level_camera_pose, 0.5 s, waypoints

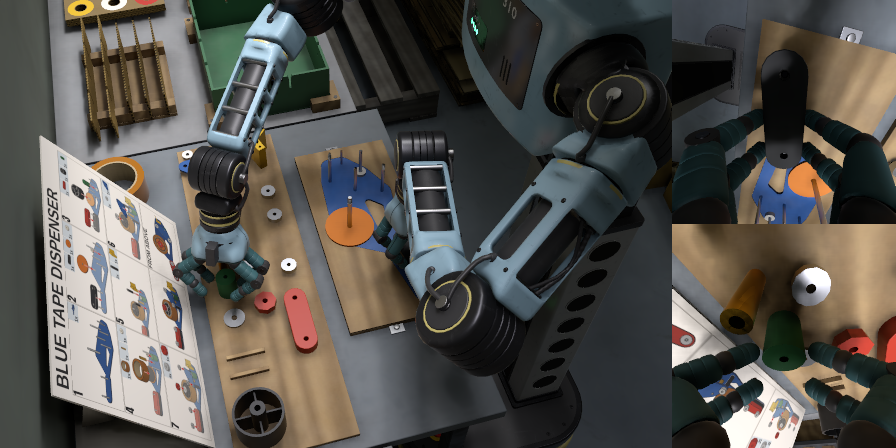R -189 1029 651, -6 94 -34, 98 0 -17, 37, tips 19 -26 111, 19 27 111, -19 26 111, -19 -27 111. L 111 1001 720, 0 100 0, -89 0 -45, 30, tips 18 23 130, 19 -23 131, -19 -23 131, -19 23 130. Base. Camera 1063, -1 79 61, 100 1 0
R453757413494594466598500483037t500500500i500500500m500500500r500500500 L528750430500600500411500455030t500500500i500500500m500500500r500500500 B500500500

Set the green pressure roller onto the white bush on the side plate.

Rt500499501m500500499 L528752430500600500410500456015t500486496i500521492m500521492r500478492 B500499500
